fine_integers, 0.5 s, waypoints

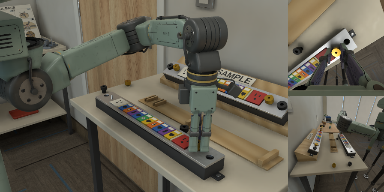R 502 -336 64, -1 0 -100, -61 -79 0, 22. Base. Camera 51 -738 438, 55 73 -40, 80 -61 -2
50176,-33634,6358,29720,-10156,-101,2207,0,0,0

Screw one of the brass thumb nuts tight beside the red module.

50320,-33807,6350,21233,-23157,49,1222,-12,-17,0
